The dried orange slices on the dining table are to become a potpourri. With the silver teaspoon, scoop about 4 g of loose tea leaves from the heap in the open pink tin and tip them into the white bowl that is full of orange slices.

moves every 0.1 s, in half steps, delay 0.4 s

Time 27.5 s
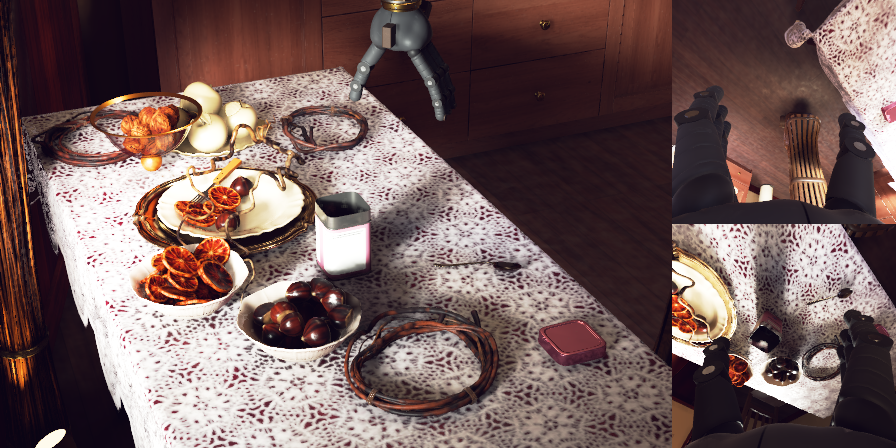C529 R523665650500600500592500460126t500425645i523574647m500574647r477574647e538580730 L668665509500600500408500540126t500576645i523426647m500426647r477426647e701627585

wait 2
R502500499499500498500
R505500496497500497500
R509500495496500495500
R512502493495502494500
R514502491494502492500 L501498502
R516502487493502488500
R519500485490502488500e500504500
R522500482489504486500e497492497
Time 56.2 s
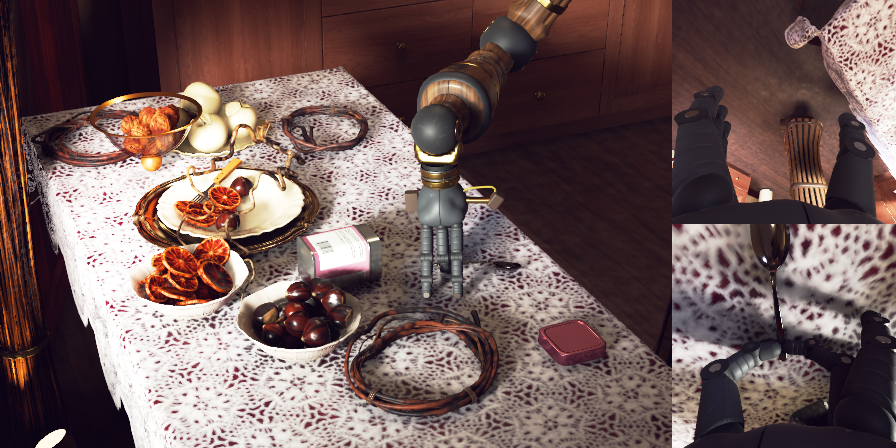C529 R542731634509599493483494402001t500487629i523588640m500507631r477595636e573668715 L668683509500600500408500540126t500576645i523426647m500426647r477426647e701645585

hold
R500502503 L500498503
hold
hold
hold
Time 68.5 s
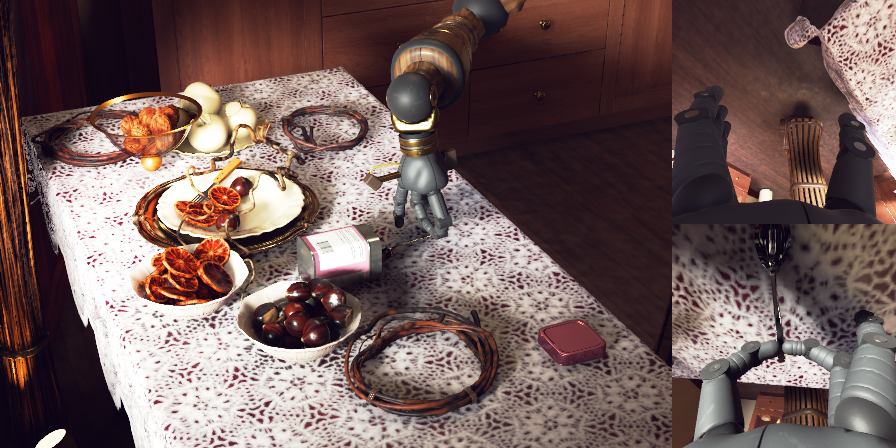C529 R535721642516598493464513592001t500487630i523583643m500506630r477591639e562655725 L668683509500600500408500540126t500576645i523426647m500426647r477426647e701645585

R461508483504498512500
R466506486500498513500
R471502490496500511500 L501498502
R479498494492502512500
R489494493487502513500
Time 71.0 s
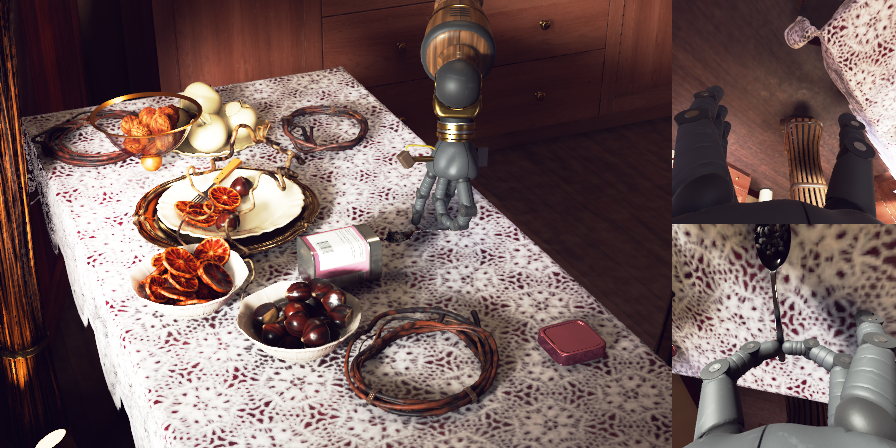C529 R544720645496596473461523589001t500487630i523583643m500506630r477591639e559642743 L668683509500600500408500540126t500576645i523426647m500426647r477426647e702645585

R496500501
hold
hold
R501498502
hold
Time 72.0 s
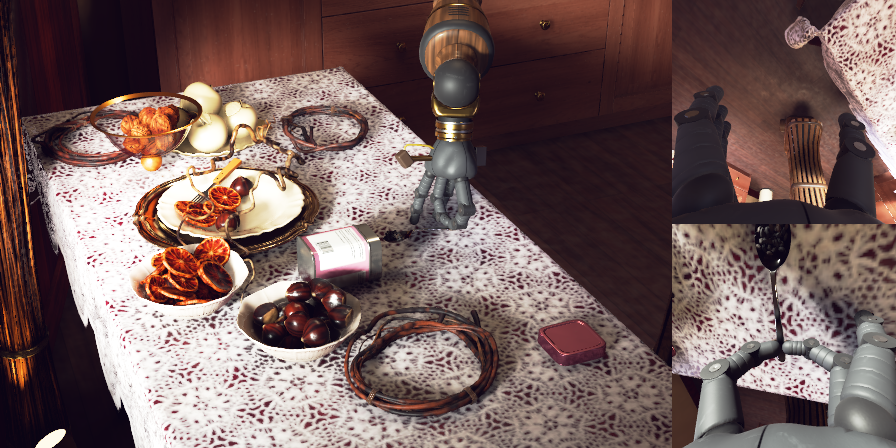C529 R543720646496596473462523589001t500487630i523583643m500506630r477591639e559641743 L668683509500600500408500540126t500576645i523426647m500426647r477426647e701645585

R485462494505502503500
R473464489503504503500
R459470481500506503500
R444478476500508503500
R432488473500510503500
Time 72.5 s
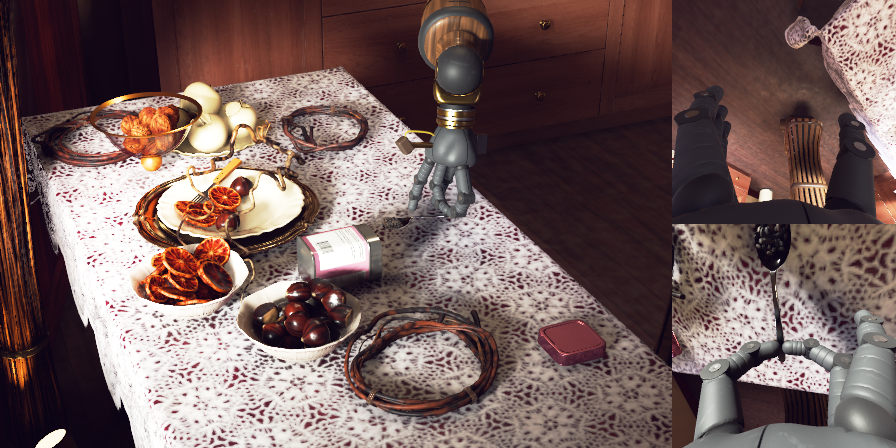C529 R542713646493597476461519590001t500487630i523583643m500506630r477591639e555636742 L668683509500600500408500540126t500576645i523426647m500426647r477426647e701645585

R424492469498512501500
R420494467496512501500
R418496466497512503500
R418498466497512503500
R417498464497514503500
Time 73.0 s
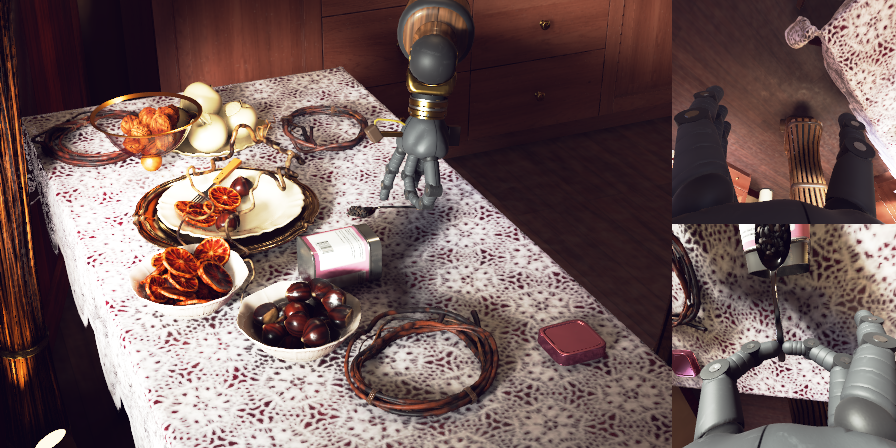C529 R527707640489597478467518593001t500487630i523583643m500506630r477591639e552636736 L668683509500600500408500540126t500576645i523426647m500426647r477426647e701645585

R415500465497514503500
R418500469497512505500
R421502469497512505500
R421504466497512505500
R423506465497512505500 L500500500
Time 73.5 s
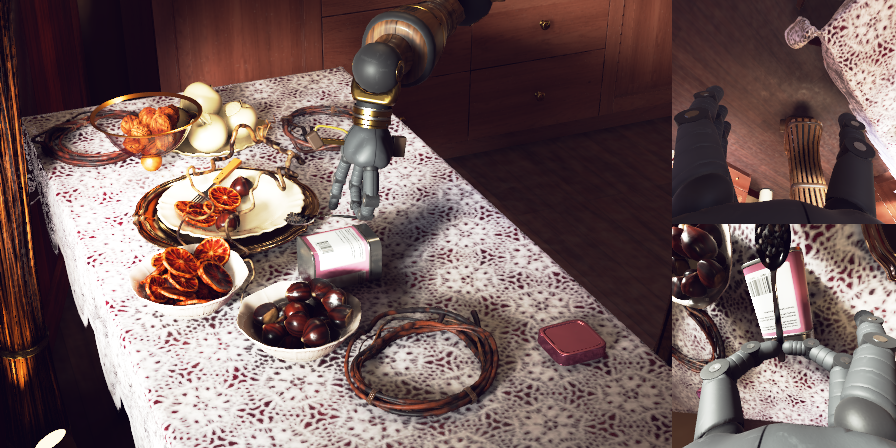C529 R504707630486596476479521596001t500487630i523583643m500506630r477591639e554648721 L668683509500600500409500540126t500576645i523426647m500426647r477426647e701645585

R428510468497512505500
R432512473499510506500
R439510482502506506500
R450506489507502505500
R460504499512496506500 L500500500
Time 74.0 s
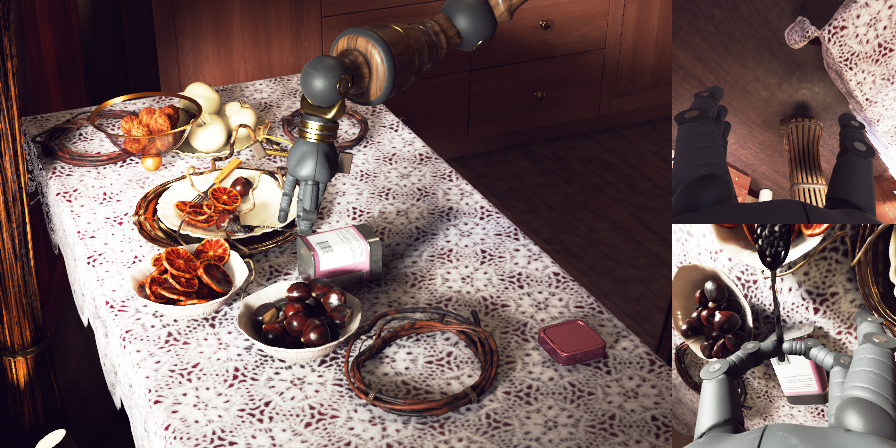C529 R483708621482595475489523597001t500487630i523583643m500506630r477591639e553651700 L668683509500600500408500540126t500576645i523426647m500426647r477426647e701645585

R471502508518488506500
R483500514523482507500
R489498519526478507500
R494496521528478506500
R494496521528478506500
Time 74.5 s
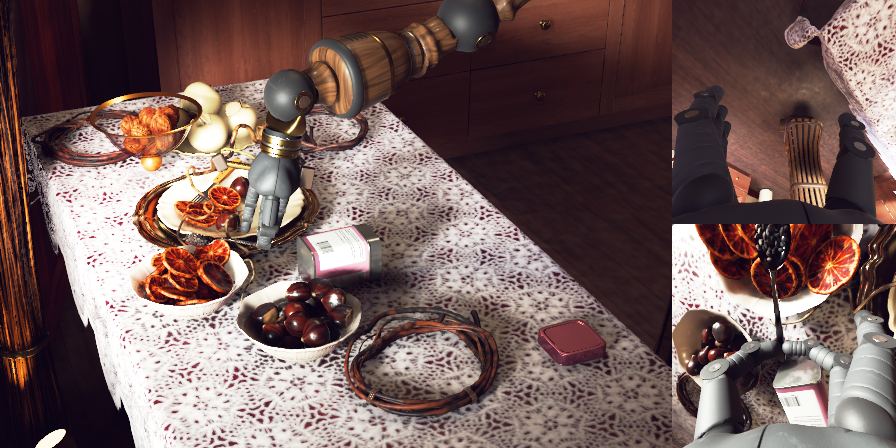C529 R468711618479596482487515598001t500487630i523583643m500506630r477591639e551643677 L668683509500600500408500540126t500576645i523426647m500426647r477426647e701645585

R492496519528476509500
R492496519528476509500
R492496519528476509500
R492496519527476511500
R489496519526476513500
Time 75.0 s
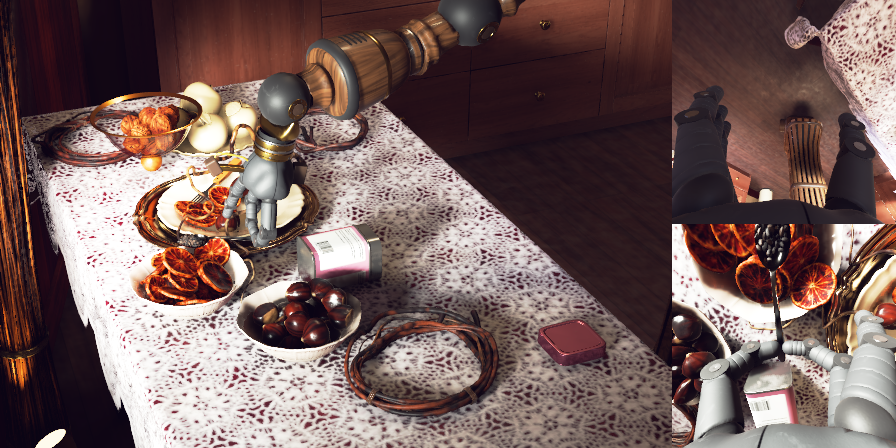C529 R466710623476597500468492594001t500487630i523583643m500506630r477591639e551639670 L668683509500600500408500540126t500576645i523426647m500426647r477426647e701645585

R488494517526476513500
R488494517526476513500
R490496516525476515500
R489496514524476517500
R486494514523476515500
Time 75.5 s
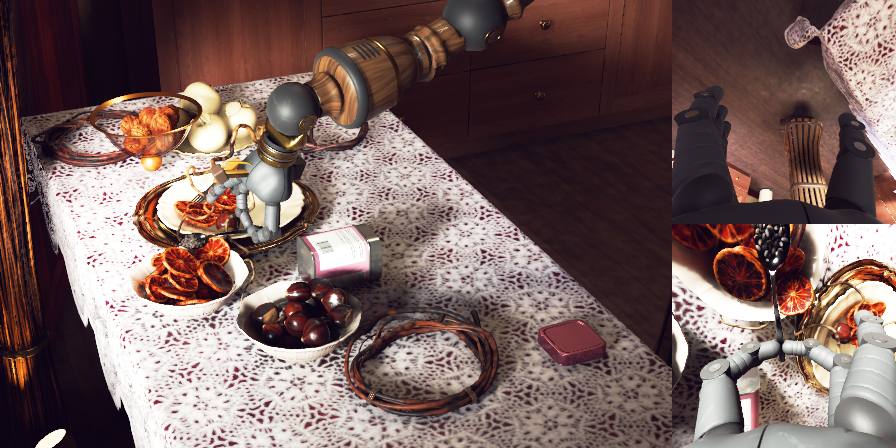C529 R463709629465592517449465579001t500487630i523583643m500506630r477591639e552640668 L668683509500600500408500540126t500576645i523426647m500426647r477426647e701645585

R484494515521476516500
R486496514521474519500
R486496511521474519500
R484492513521476519500
R483492511519476521500 L501498502
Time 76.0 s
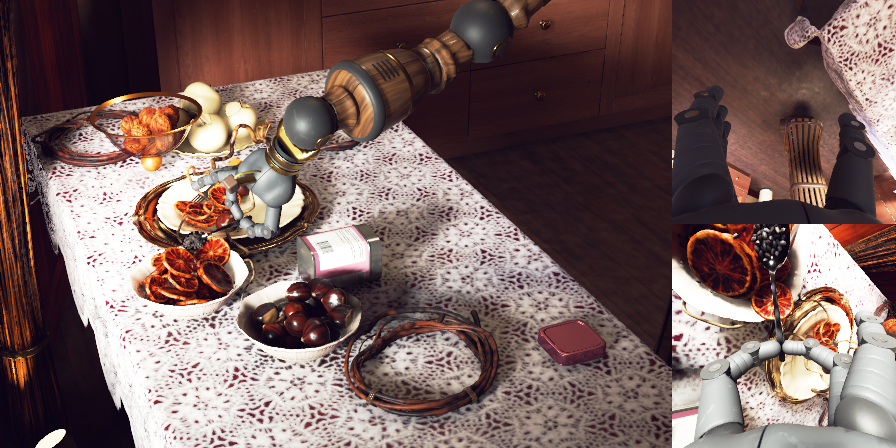C529 R459708633447581527440442555001t500487630i523583643m500506630r477591639e556645670 L668683509500600500408500540126t500576645i523426647m500426647r477426647e701645585

R483496511516474520500 L499498498
R482496509516474520500 L497500500
R482494509515476521500
R486494509512480518500
R491496508510484515500
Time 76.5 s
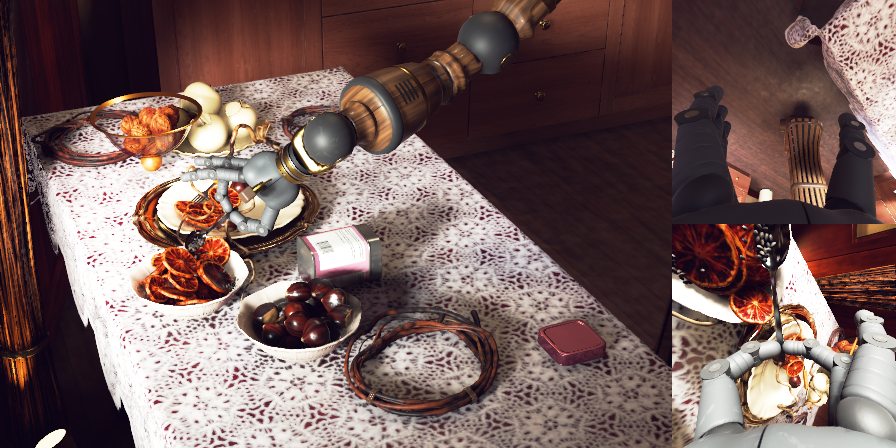C529 R455706636428564526442423527001t500487630i523583643m500506630r477591639e559653676 L668683509500600500408500540126t500576645i523426647m500426647r477426647e702645585

R494496502507488512500 L502500499
R496498498505492506500 L502500499
R497500500503496503500
hold
hold
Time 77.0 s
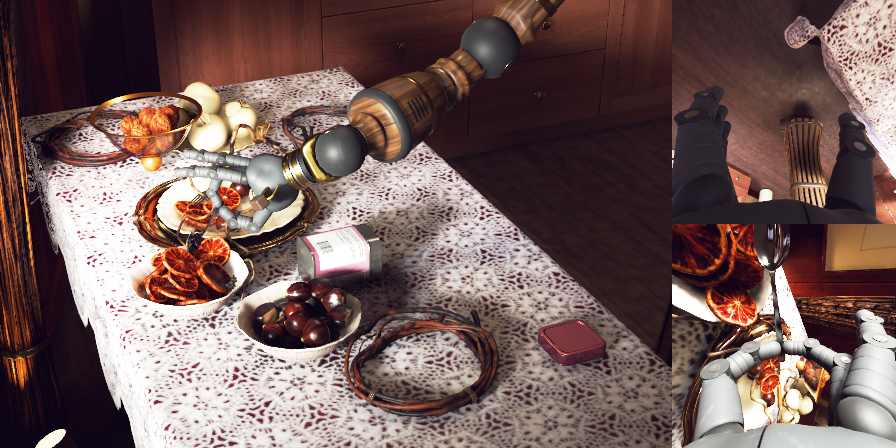C529 R450705638414548518452412507001t500487630i523583643m500506630r477591639e561658684 L668683509500600500408500540126t500576645i523426647m500426647r477426647e701645585

hold
hold
hold
R504498499
hold
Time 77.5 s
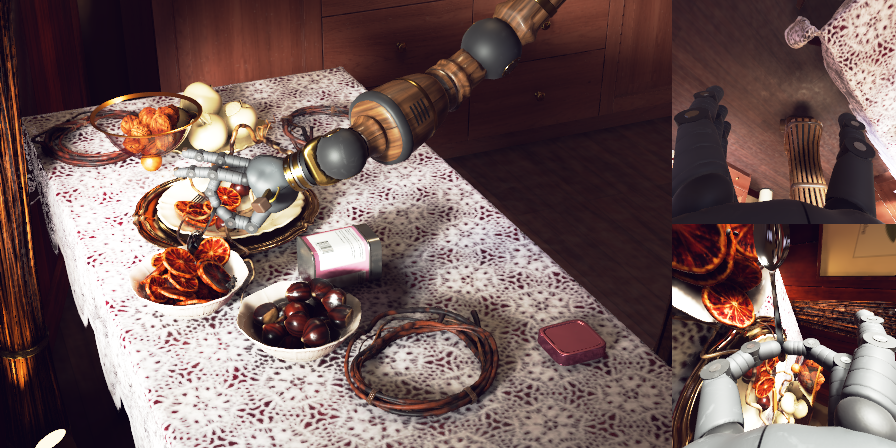C529 R450705638413546516454411504001t500487630i523583643m500506630r477591639e562658685 L668683509500600500408500540126t500576645i523426647m500426647r477426647e701645585

hold
hold
R510498500498506494500
R523496500493514488500
R540494499487524477500
R554492500483532470500
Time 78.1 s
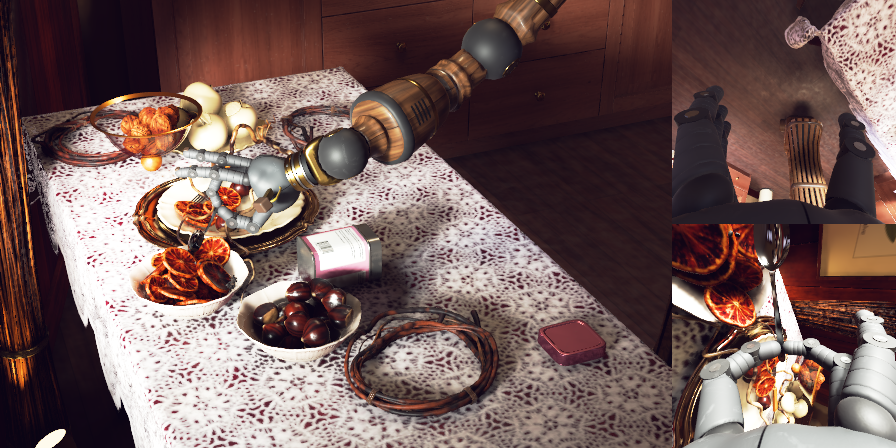C529 R450705638413546516454411504001t500487630i523583643m500506630r477591639e562659686 L668683509500600500408500540126t500576645i523426647m500426647r477426647e701645585

R567490500480538465500
R577490502476542460500
R587492502473542460500 L500498500
R595492500470540463500 L502500499
R604494501468540464500
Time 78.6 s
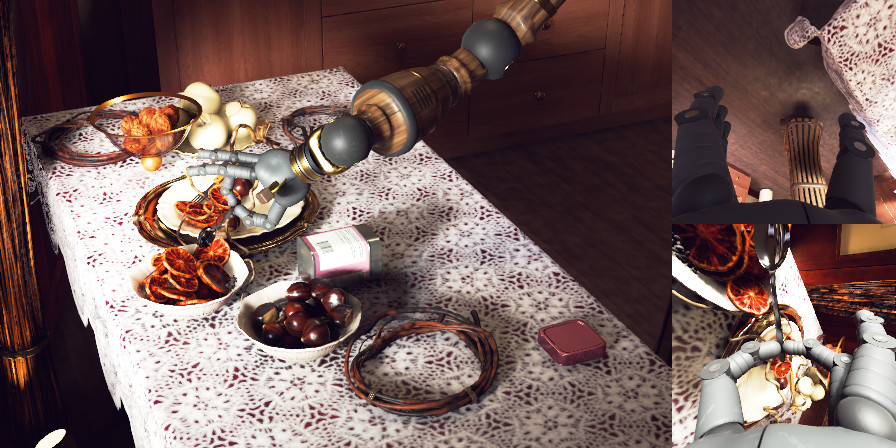C529 R458704638424560525443420520001t500487630i523583643m500506630r477591639e562658685 L668683509500600500409500540126t500576645i523426647m500426647r477426647e701645585

R609494507467540465500
R613496512466538468500
R616498517470534470500
R618500523473528473500 L498498501
R621502523477522478500
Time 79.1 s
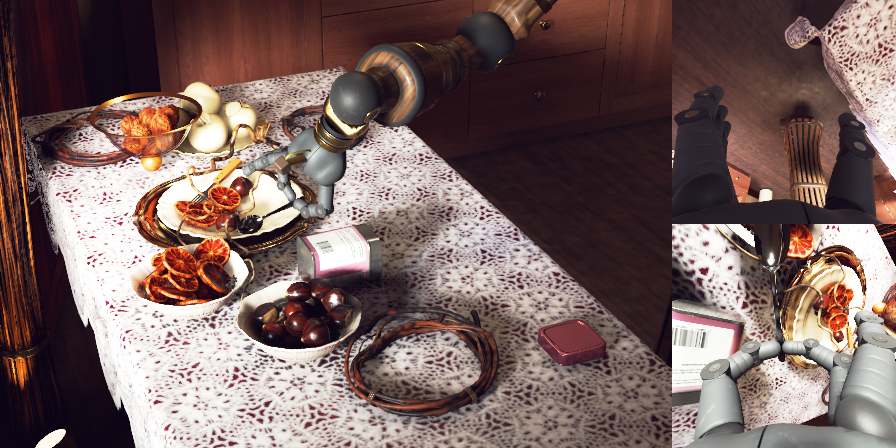C529 R484703638460588527436453561001t500487630i523583643m500506630r477591639e559657690 L668683509500600500408500540126t500576645i523426647m500426647r477426647e701645585

R618504523479520481500
R614506523482518481500
R606508523485514481500
R593514520489510483500
R568524514486508483500
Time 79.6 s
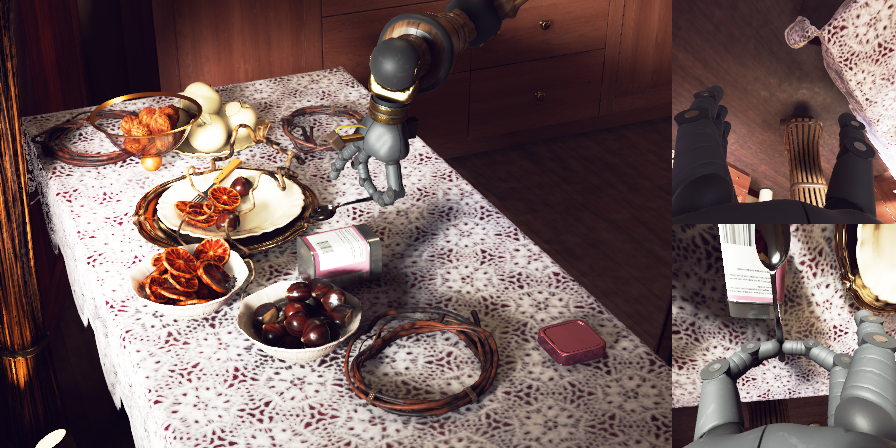C529 R519703642489599507452489587001t500487630i523583643m500506630r477591639e557652720 L668683509500600500408500540126t500576645i523426647m500426647r477426647e701645585

R542534507482508481500
R512546498480506478500
R486552489482506478500
R464548480491504482500
R453540474501500489500
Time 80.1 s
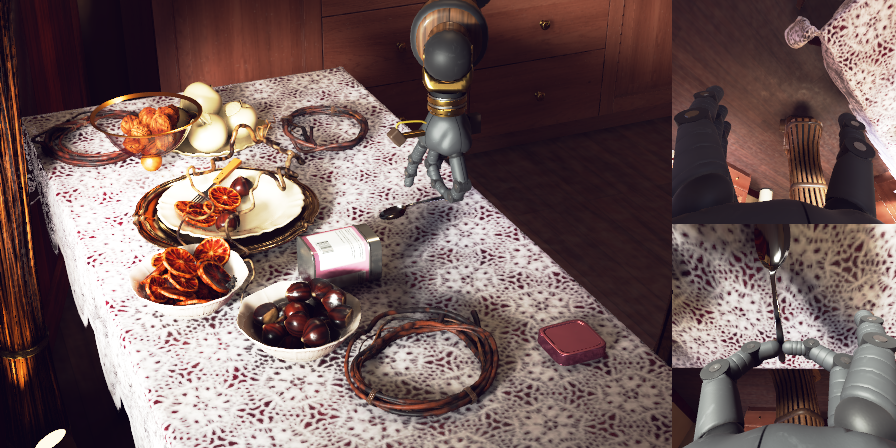C529 R543707646504600493461508592001t500487630i523583643m500506630r477591639e555642735 L668683509500600500408500540126t500576645i523426647m500426647r477426647e701645585

R447532473509498498500
R446524474514496504500
R447516476515496509500
R451512478513496510500
R455510482509496511500
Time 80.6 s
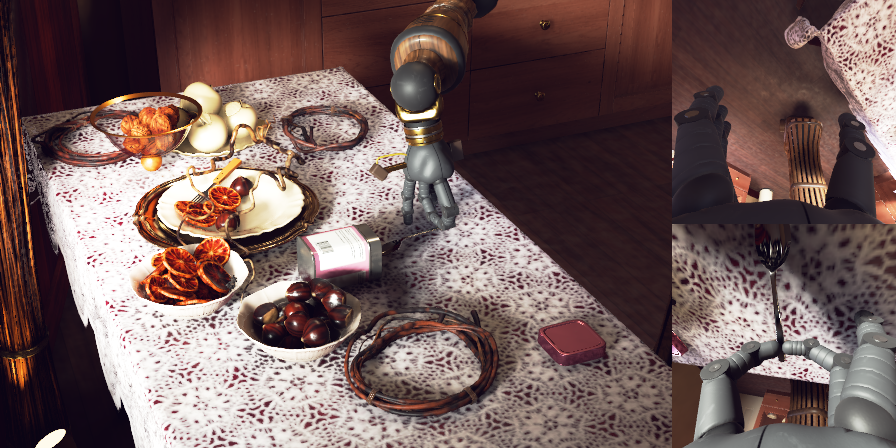C529 R538719642518597484466521592001t500487630i523583643m500506630r477591639e559650730 L668683509500600500408500540126t500576645i523426647m500426647r477426647e701645585

R458506483506498513500
R462506485506498513500
R467504488504498515500
R478500492499500514500
R488496494493500516500
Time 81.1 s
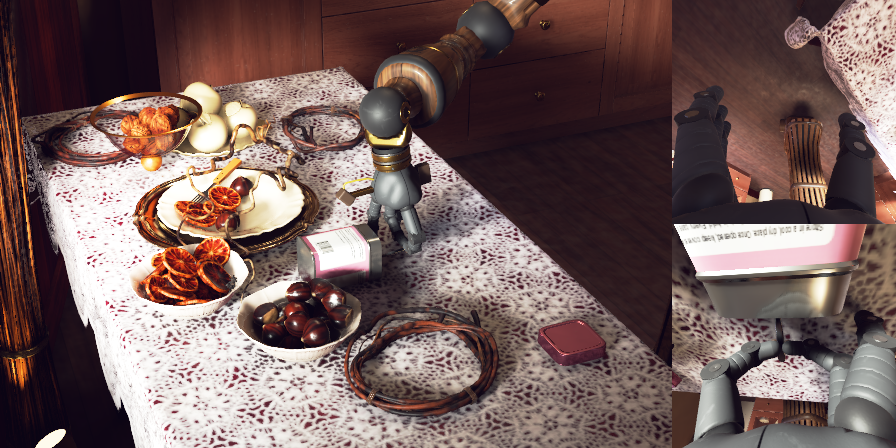C529 R524724636514599496462509592001t500487630i523583643m500506630r477591639e562660711 L668683509500600500408500540126t500576645i523426647m500426647r477426647e701645585

R497490500488500517500
R504488505483502517500
R513488507481502515500
R520490509484500513500
R531492513488500507500
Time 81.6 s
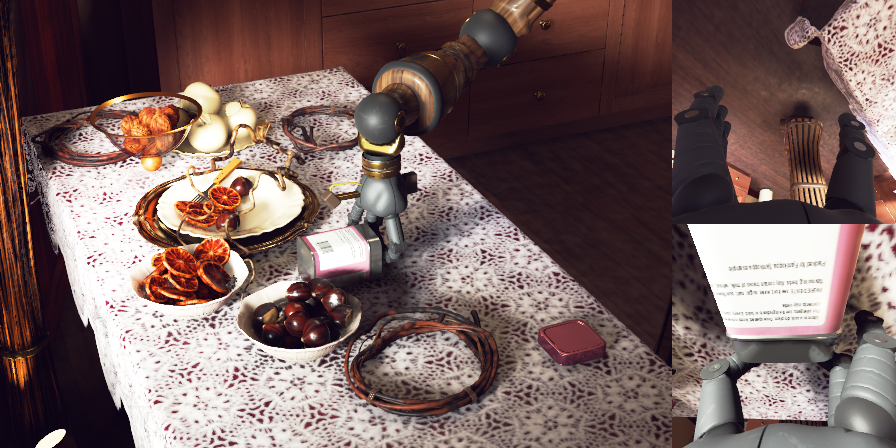C529 R516725633501600496460504592001t500487630i523583643m500506630r477591639e563661707 L668683509500600500408500540126t500576645i523426647m500426647r477426647e701645585

R544494519488500502500 L501498502
R549494522492500499500
R551496525493500498500 L497500500
R554496526493500495500
R555496527495500494500
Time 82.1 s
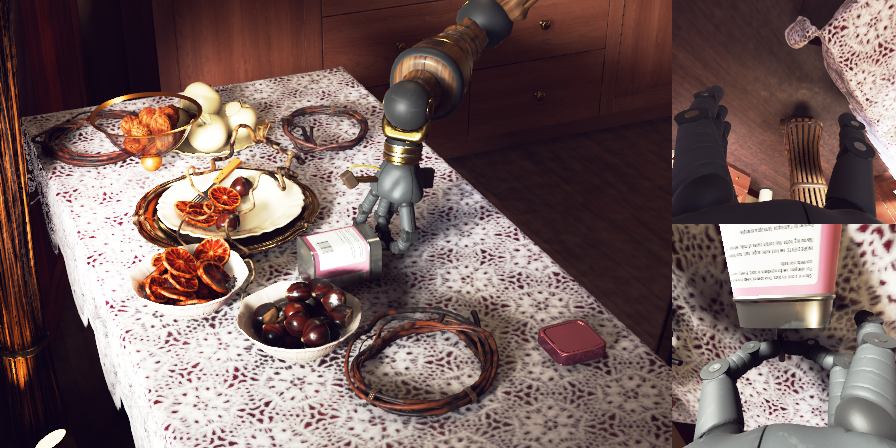C529 R520722634488598482460512591001t500487630i523583643m500506630r477591639e563658722 L668683509500600500408500540126t500576645i523426647m500426647r477426647e702645585

R554494528496498495500
R550494527496498495500 L501498502
R538496518
R524498511499500496500
R511498504
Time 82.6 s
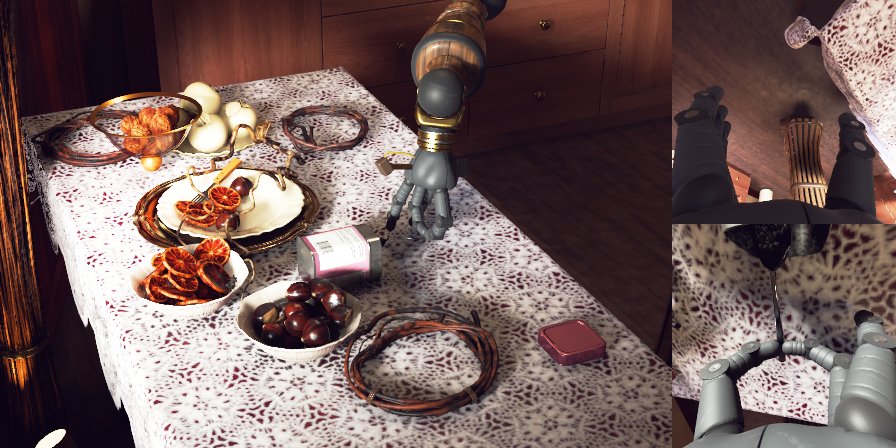C529 R536721642491597476461519590001t500487630i523583643m500506630r477591639e562648739 L668683509500600500409500540126t500576645i523426647m500426647r477426647e701645585

hold
hold
R500500500
hold
R500498500
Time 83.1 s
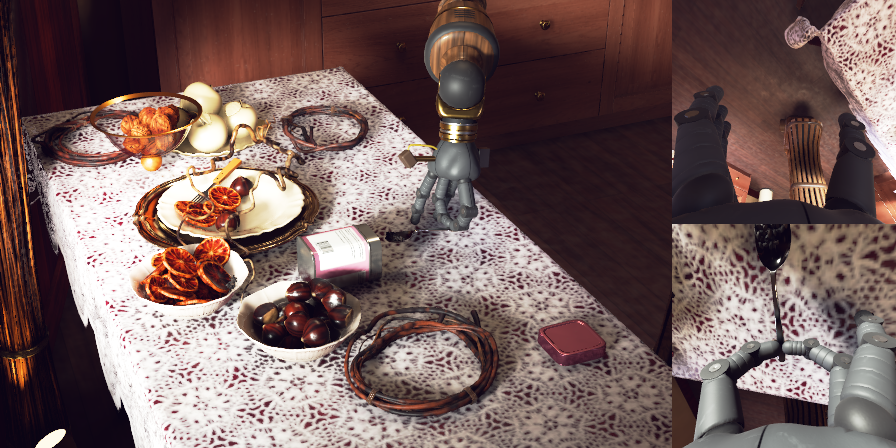C529 R544720645493596474461522589001t500487630i523583643m500506630r477591639e561644743 L668683509500600500408500540126t500576645i523426647m500426647r477426647e701645585

R500492500
R498486501
R498478501501500502500t500505497i500499500m500496498
R496470501503500500500
R492462499503502500500
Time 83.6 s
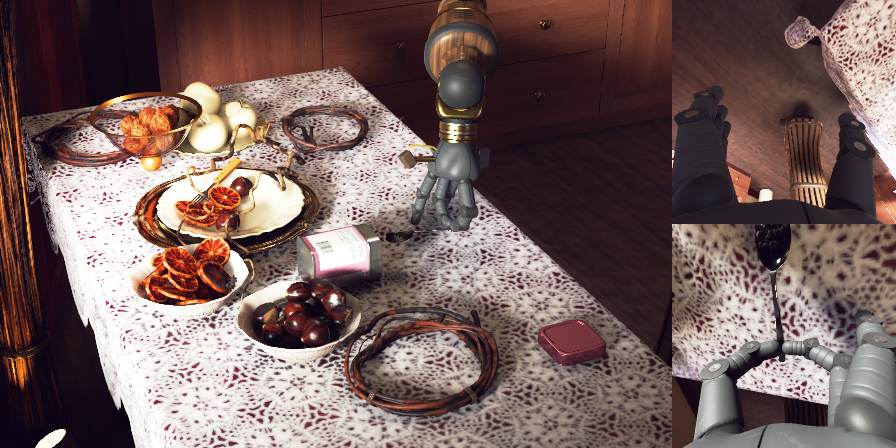C529 R544720645494596474461522589001t500487630i523583643m500506630r477591639e561644743 L668683509500600500408500540126t500576645i523426647m500426647r477426647e701645585

R481462495
R467466485502504499500
R454474478502508499500
R437482473498510501500
R428488471498512501500
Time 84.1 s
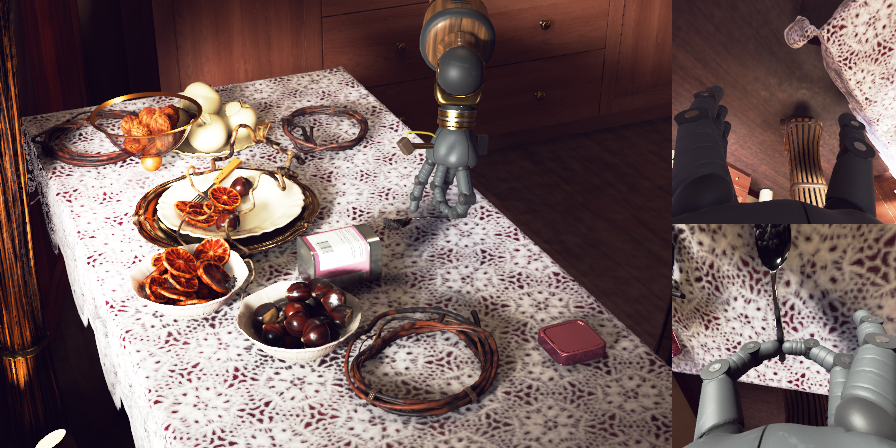C529 R542713646493597475461520590001t500488630i523582643m500506630r477591639e555636742 L668683510500600500409500540126t500576645i523426647m500426647r477426647e701645585

R421492469498514501500
R417496467497514503500 L498500501
R415498465497514503500
R415498465497514503500
R415498465498514504500
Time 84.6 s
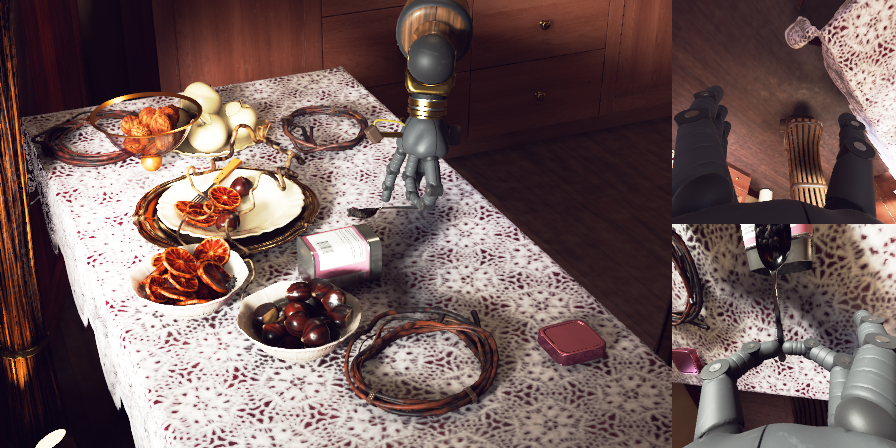C529 R528707639491597476468520593001t500488630i523582643m500506630r477591639e552637736 L668683509500600500408500540126t500576645i523426647m500426647r477426647e701645585

R417498467497514505500
R418500466497514505500
R420504467497514505500
R421506469498514507500
R424508469498512507500
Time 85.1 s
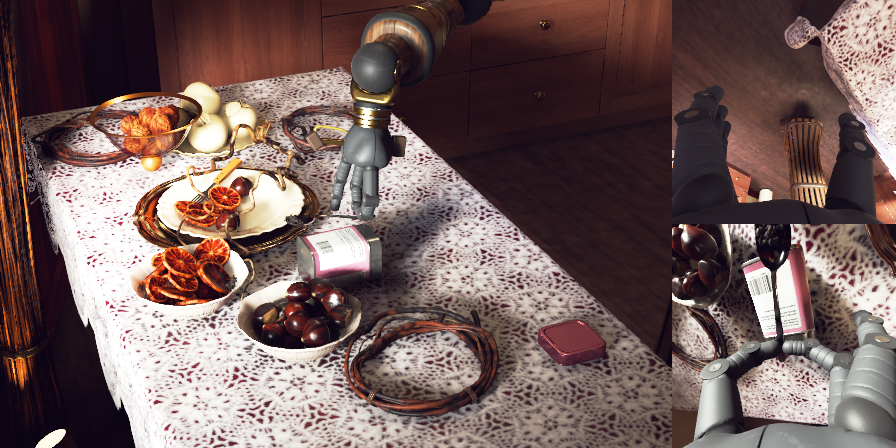C529 R502706629487596475481522596001t500488630i523582643m500506630r477591639e554650715 L668683509500600500408500540126t500576645i523426647m500426647r477426647e701645585

R428512471499510508500
R434514476500510510500
R443512484505504509500
R455508492509498508500
R466504502513492507500
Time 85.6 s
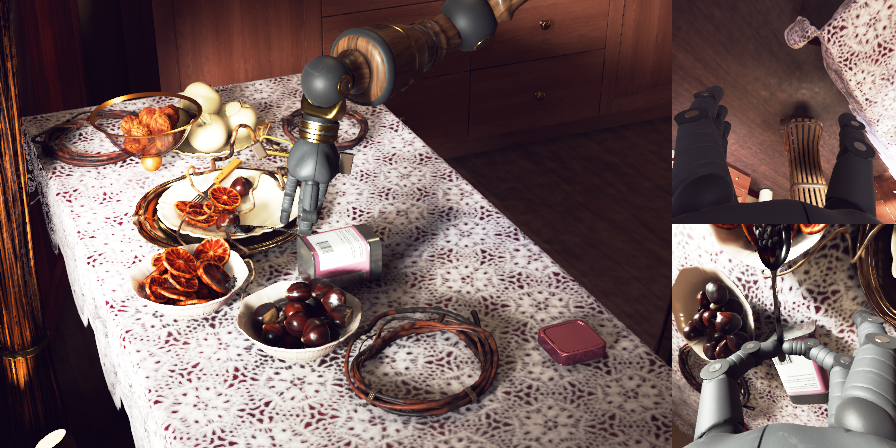C529 R483708621482595475491524597001t500488630i523582643m500506630r477591639e553651697 L668683509500600500408500540126t500576645i523426647m500426647r477426647e701645585

R478500510521486506500
R487498518525480506500 L501498502
R492498522528478506500 L499500498
R493496523529478505500 L497500500
R492496522529476505500 L498498501
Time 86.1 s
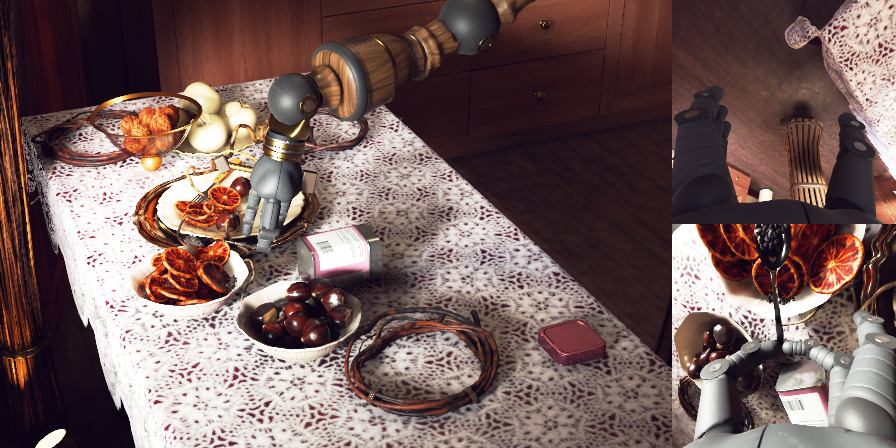C529 R469711617476595480490518598001t500488630i523582643m500506630r477591639e552645679 L668683509500600500408500540126t500576645i523426647m500426647r477426647e702645585

R492494522528476506500
R494494521528476509500
R494494518528474509500
R491494518528474509500
R488494517527476511500
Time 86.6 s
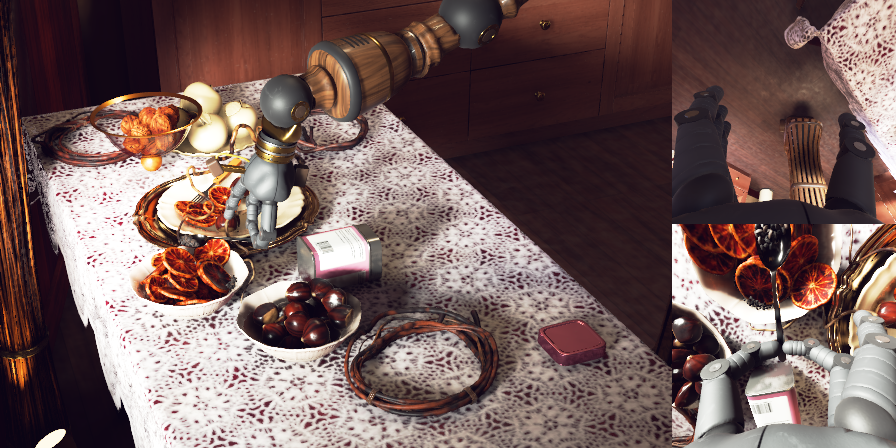C529 R466711623475597500469492595001t500488630i523582643m500506630r477591639e551639670 L668683509500600500408500540126t500576645i523426647m500426647r477426647e701645585

R488494517527476511500
R488494517526474513500
R487492516524474514500
R487492516524476514500
R486492514524476514500
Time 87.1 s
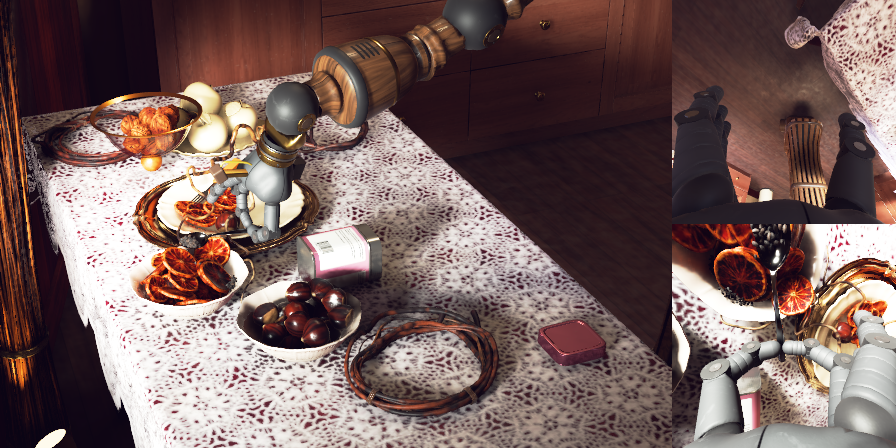C529 R463709629465592518450466580001t500488630i523582643m500506630r477591639e553639667 L668683509500600500408500540126t500576645i523426647m500426647r477426647e701645585

R486494514523474515500
R484492513523474515500
R482492512521474516500
R482492509519474518500
R485492510521474519500
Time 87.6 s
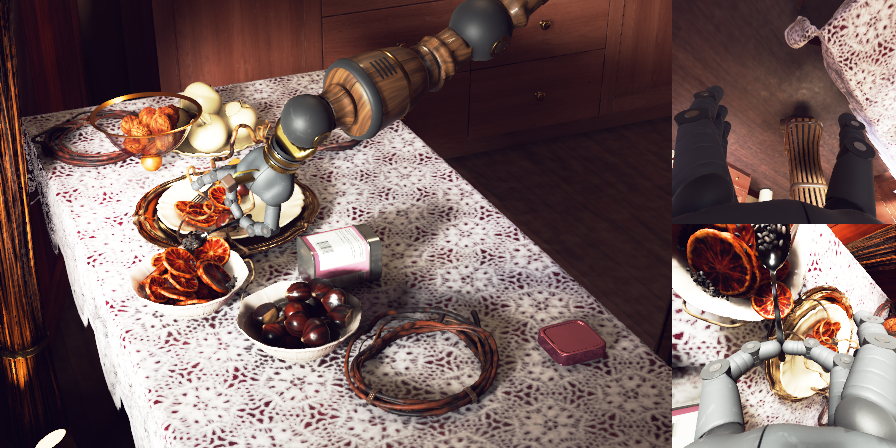C529 R459707633449581528439443555001t500488630i523582643m500506630r477591639e555645669 L668683509500600500408500540126t500576645i523426647m500426647r477426647e701645585

R485492510521472519500
R483492508519474518500
R485492507517476517500
R487492506513478516500
R488494504510484512500
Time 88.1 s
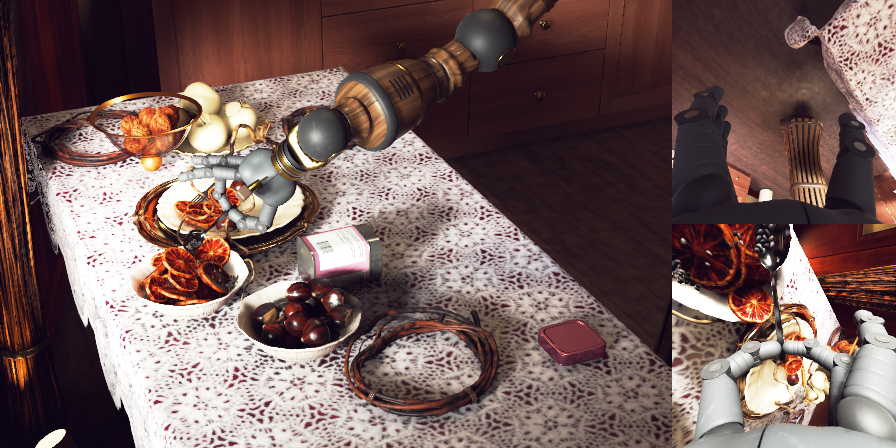C529 R454705636430566528439425526001t500488630i523582643m500506630r477591639e558652675 L668683509500600500408500540126t500576645i523426647m500426647r477426647e701645585

R493496503506490508500
R497498503504492505500
R498498501503496503500
hold
hold
